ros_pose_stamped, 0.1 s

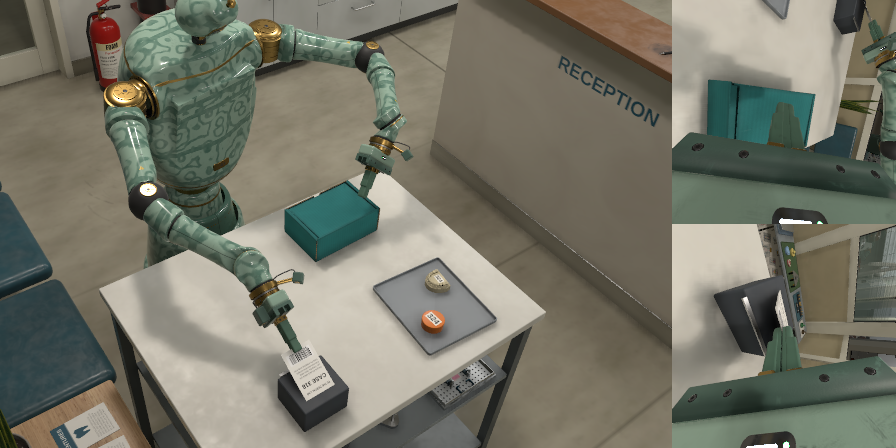R 820 -352 128, 87 -16 -47, 46 -8 88, 0. L 593 132 140, 24 -71 -66, -20 -70 69, 0. Base. Camera 1510 -1069 1466, -46 55 -69, 73 68 5
right_pose: {position: {x: 0.8202, y: -0.3524, z: 0.1280}, orientation: {x: 0.657, y: 0.549, z: 0.329, w: 0.398}}
right_gripper: {position: 0.0000}
left_pose: {position: {x: 0.5930, y: 0.1323, z: 0.1399}, orientation: {x: 0.909, y: -0.048, z: 0.150, w: 0.385}}
left_gripper: {position: 0.0000}
base: {forward: 0.0000, left: 0.0000, turn_left: 0.000}

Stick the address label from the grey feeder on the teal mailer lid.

right_pose: {position: {x: 0.8228, y: -0.3508, z: 0.1708}, orientation: {x: 0.671, y: 0.557, z: 0.310, w: 0.380}}
left_pose: {position: {x: 0.5905, y: 0.1333, z: 0.1383}, orientation: {x: 0.909, y: -0.050, z: 0.135, w: 0.391}}
